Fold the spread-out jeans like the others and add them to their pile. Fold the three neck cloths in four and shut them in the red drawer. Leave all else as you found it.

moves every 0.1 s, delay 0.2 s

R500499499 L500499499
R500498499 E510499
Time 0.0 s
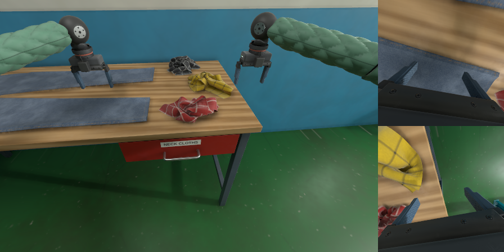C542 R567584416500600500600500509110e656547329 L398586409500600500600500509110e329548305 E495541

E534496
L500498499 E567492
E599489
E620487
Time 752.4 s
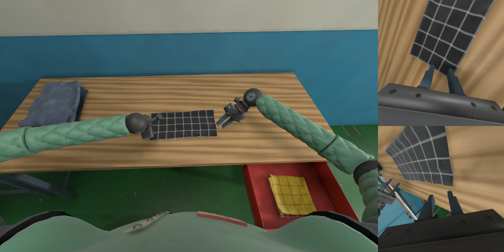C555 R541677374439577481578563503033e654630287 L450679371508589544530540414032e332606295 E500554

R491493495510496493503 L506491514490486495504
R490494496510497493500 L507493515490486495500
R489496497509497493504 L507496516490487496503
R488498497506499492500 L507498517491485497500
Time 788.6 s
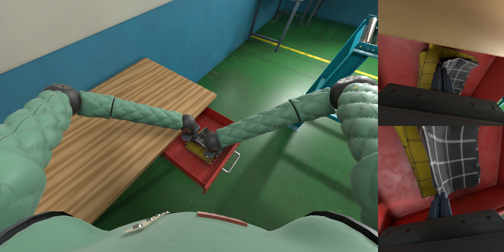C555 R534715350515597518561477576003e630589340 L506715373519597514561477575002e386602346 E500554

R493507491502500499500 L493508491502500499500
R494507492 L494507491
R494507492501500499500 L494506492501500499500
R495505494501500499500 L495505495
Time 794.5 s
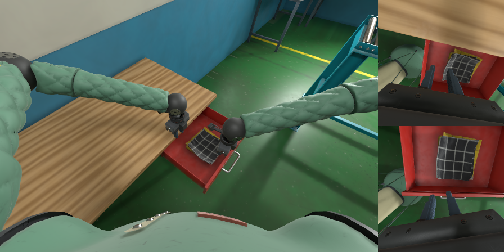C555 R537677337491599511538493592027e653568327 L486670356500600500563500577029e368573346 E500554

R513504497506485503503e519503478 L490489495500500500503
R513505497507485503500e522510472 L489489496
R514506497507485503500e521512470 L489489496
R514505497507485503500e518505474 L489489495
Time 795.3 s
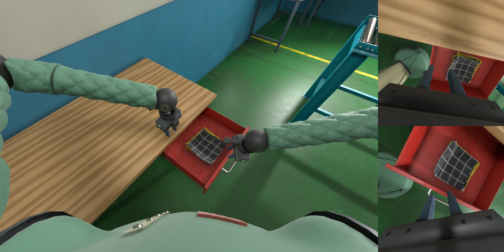C555 R549682335474594523494475597030e670569306 L476661353500600500563500577035e358567341 E500554

R516508496510487502500e512501477 L487489496500500500504
R517510496511488502500 L487489496
R518513495511488501500e511507474 L486490497
R518514495511488501500 L485490497
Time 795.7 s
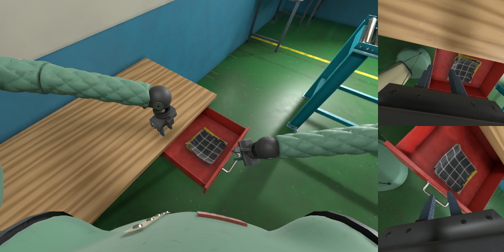C555 R556686334466589529476462589030e678571293 L472657352500600500563500577039e353564337 E500554

R516515496511488501503 L484489497500500500503
R515517496512487501500 L484489498
R513518497512487502500 L484490498
R509518499511488502500 L483490497e489491490
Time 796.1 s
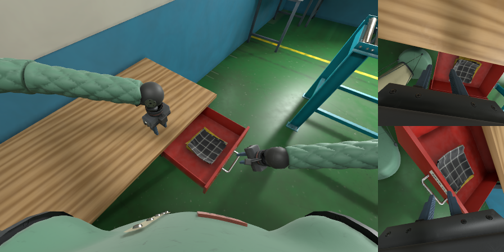C555 R564693333458583537461447575030e683573282 L465652351500600500563500577042e346561332 E500554

R507521500511488501500 L482489497500500500505
R503526501509490501500 L481489497
R501530503508493500500 L479490497
R499532503507495500500 L479491497
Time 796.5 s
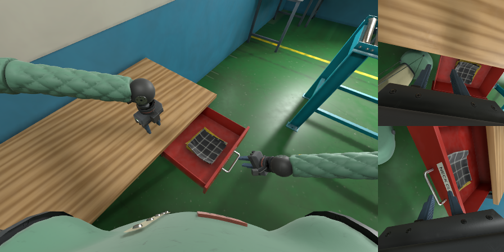C555 R568703333449576541450435557033e684578275 L458648350500600500563500577047e340558327 E500554

R498532503507495500500 L480492497
R496526504 L486494498
R494522505502499500500 L490495498500500500503
R490517507 L493497499
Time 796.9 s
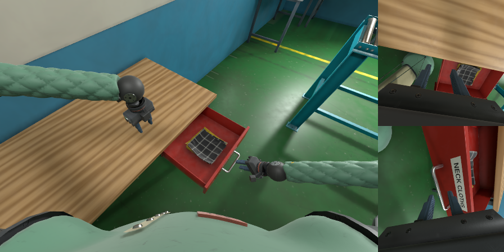C555 R568717335445571544445430546033e682590272 L450645350500600500563500577047e333556319 E500554

R488513509 L495498499
R488508509 L496498499
R491504507
R494501503
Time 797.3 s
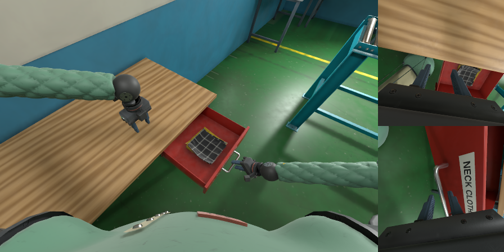C555 R564724339445571544446429545033e678599275 L448644349500600500563500577050e331555316 E500554

hold
hold
R500498499500500500467
hold
hold
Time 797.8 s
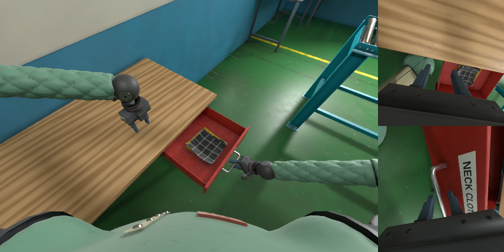C555 R562725340445571544445429545033e676601277 L447644349500600500563500577050e330555315 E500554

hold
hold
hold
R492498505
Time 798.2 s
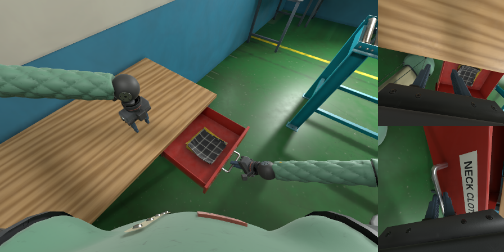C555 R562726340445571544445429545012e676601277 L447644349500600500563500577050e330555315 E500554

R485498511e490504521
R475498519e484507530 Le503498504
R468498525
R465497527
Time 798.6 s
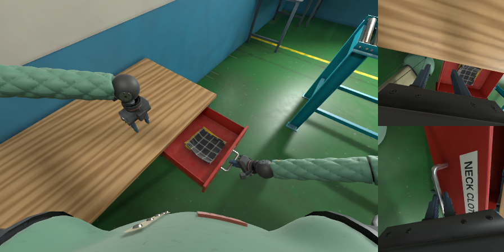C555 R560726343446571544444430545012e675600281 L447644350500600500563500577050e330555316 E500554

R467497526
R468497525
R469497524
R470497524
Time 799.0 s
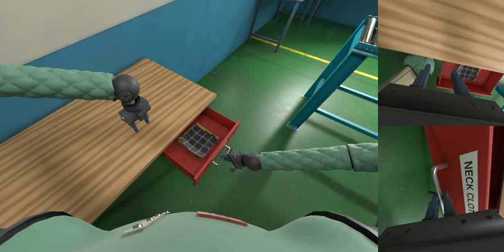C555 R548726352446572544444430545012e668603293 L447644350500600500563500577050e330554316 E500554

R471497523
R471497523
R472497522
R474497521501501501500
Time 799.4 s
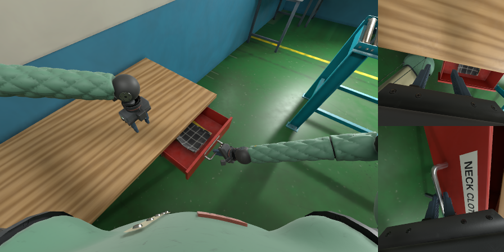C555 R537726360445572544444430545012e660605304 L447644349500600500563500577050e330554316 E500554

R474497521
R475497520
R476497519
R476497519e478503521
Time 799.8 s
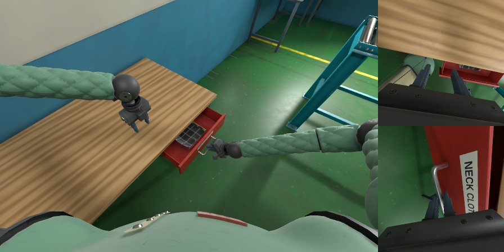C555 R528726368446572544444430545012e652607313 L447644349500600500563500577050e331554316 E500554

R477497519
R478497518
R479497518
R480497517
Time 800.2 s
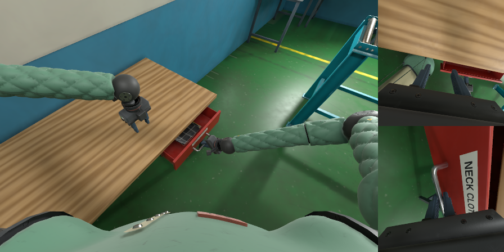C555 R520726374446572544444430545012e645607320 L447644349500600500563500577050e331554315 E500554

R481497516
R482497515
R482497515
R483497515
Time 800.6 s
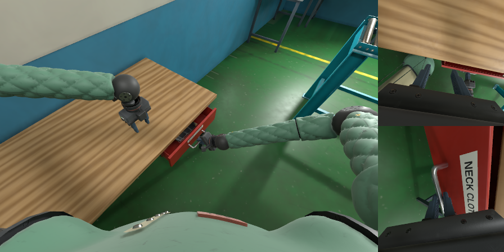C555 R514726379446572544444430545012e639608326 L447644349500600500563500577050e331554315 E500554

R484497514
R485497513
R486497513
R486497512
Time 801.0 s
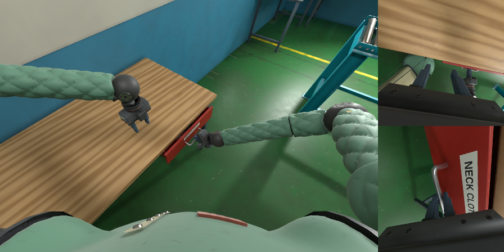C555 R508726383446572544444430545012e633608330 L447644349500600500563500577050e331554315 E500554

R487497511
R490497509
R492497508
hold
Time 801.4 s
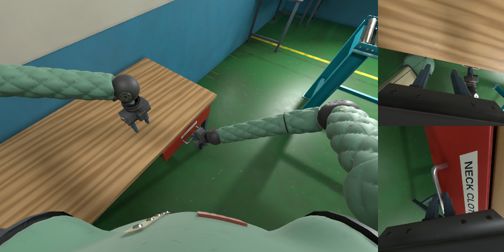C555 R505726386446572544444430545012e629608333 L447644349500600500563500577050e331554315 E500554

hold
hold
R494497506
R493497507
R493497507
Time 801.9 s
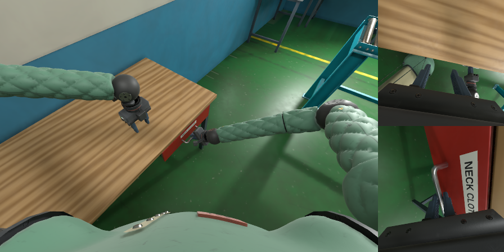C555 R504726387446572544444430545012e628608334 L447644349500600500563500577050e331554315 E500554

R494497506
R494497506
hold
hold
R493497507
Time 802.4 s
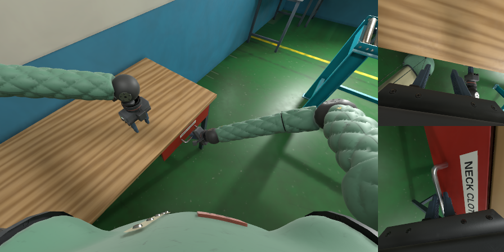C555 R503726388446572544444430545012e627608334 L447644349500600500563500577050e331554315 E500554

R492497508
hold
hold
R496497505
R499497502501501502522
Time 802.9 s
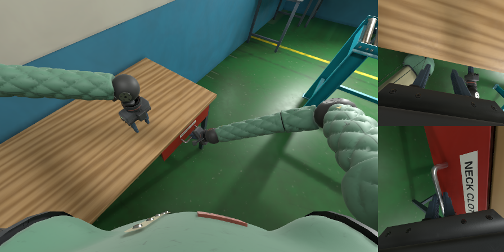C555 R503726388446572544444430545012e626608335 L447644349500600500563500577050e331554316 E500554

R500497501
R500497501
hold
R502498498
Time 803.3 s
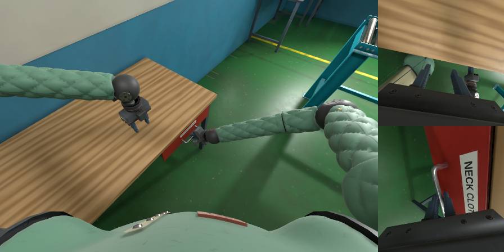C555 R503725388445571544445430545024e628608333 L448644349500600500563500577050e331554315 E500554

R504495496
R506492494
R510486491
R515481488500500500503
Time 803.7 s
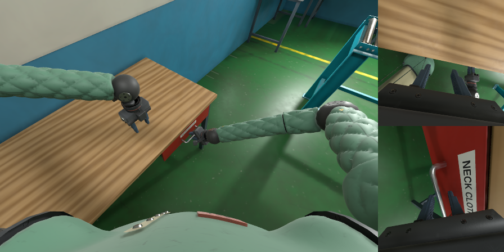C555 R504725387445571545445429545034e629609332 L448644349501600500563500577050e331554315 E500554

R518477486499500500500
R519475485498501499505
R521473484496502498500e514467505
R523469483495502498505e514460507
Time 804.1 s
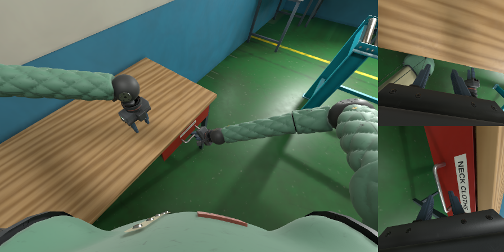C555 R508719383445571545445429545037e637603330 L448644349501600500563500577050e331554315 E500554

R524466482495503498500
R525465481494503497505
R525463482493504497500
R524463483492506497503
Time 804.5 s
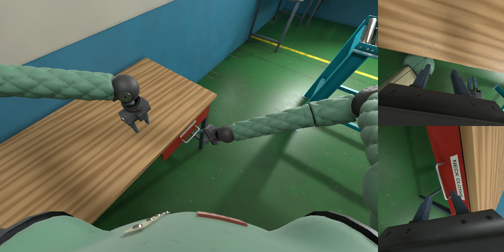C555 R519705376449575542445434552047e645588330 L448644349500600500563500577050e331554315 E500554

R524463483490508496500e511459499
R522463484489509496503e516469491
R522462484489509496500e520479483
R521463484489509496500e518477485
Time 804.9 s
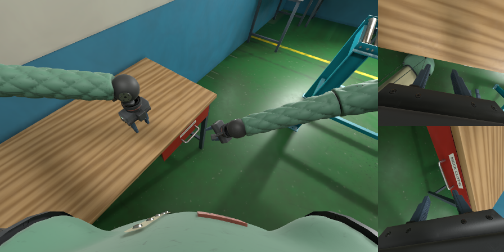C555 R529689368457582537447444564055e653569328 L447644349500600500563500577050e331554315 E500554

R516468487491507497500e512482489
R511477491493505498500e510491490
R505487495496503499500e503498496
R501496498499501499503
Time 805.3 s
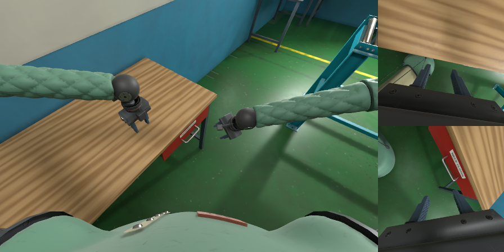C555 R538674362465589529454457578058e662561320 L447644349500600500563500577050e331554315 E500554

hold
R500499500
hold
hold
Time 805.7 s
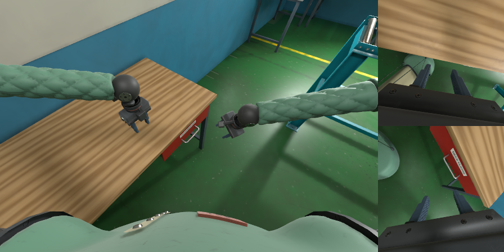C555 R539671361467591526456461580060e664560318 L447644349500600500563500577050e331554315 E500554

hold
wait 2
R500500499
hold
hold
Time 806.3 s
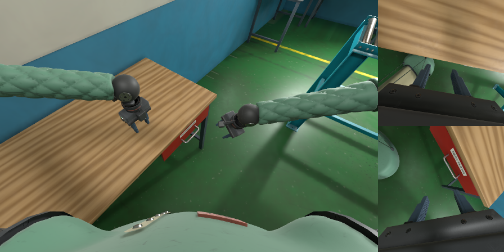C555 R539671361467591526456460580061e664560318 L447644349500600500563500577050e331554315 E500554

hold
E507499
E525493
E553486
E584477
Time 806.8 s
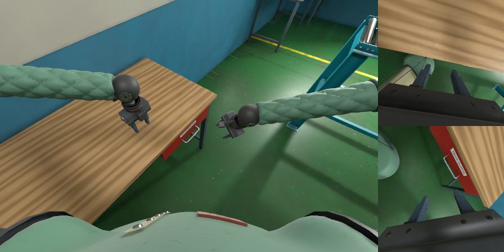C555 R540671361467591527456460581061e664560317 L448644349500600500564500577050e331554316 E500554

E613469
E636462
E650458
E656457
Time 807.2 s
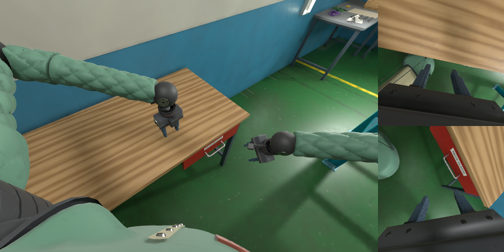C551 R570673346475591534477460589061e680562273 L478645357500600500580500559050e357556353 E514551

E651459
E639462
E618468
E589476
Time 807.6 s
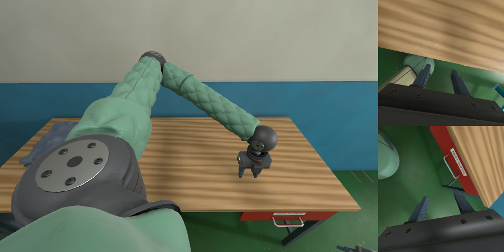C539 R630677266504591542542460582061e663566139 L568650336500600500600500491050e475560414 E556539

E555485
hold
hold
hold
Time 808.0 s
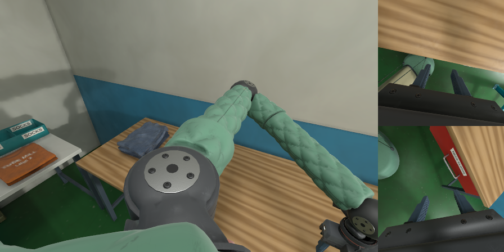C532 R634680206521591536573460556061e610569076 L608652295500600500586500449050e556563405 E581532

hold
hold
hold
hold
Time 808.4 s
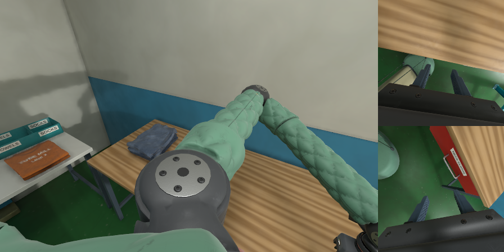C532 R633680201522591536575460554061e604569072 L610653291500600500584500446050e563563403 E583532

hold
hold
hold
hold
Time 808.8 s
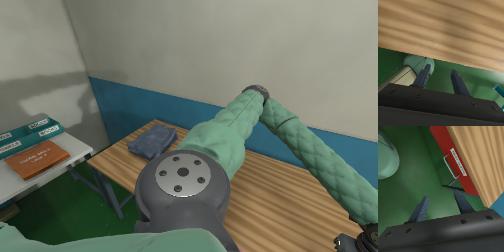C532 R633680201522591536575460554061e604569072 L610653291500600500584500446050e563563403 E583532

hold
hold
hold
hold
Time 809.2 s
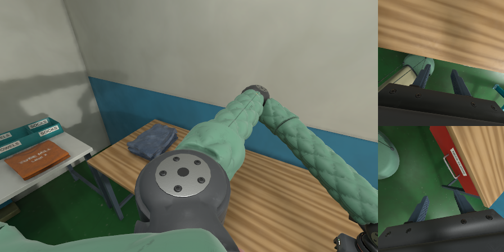C532 R633680201522591536575460554061e604569072 L610653291500600500584500446050e563563403 E583532

done
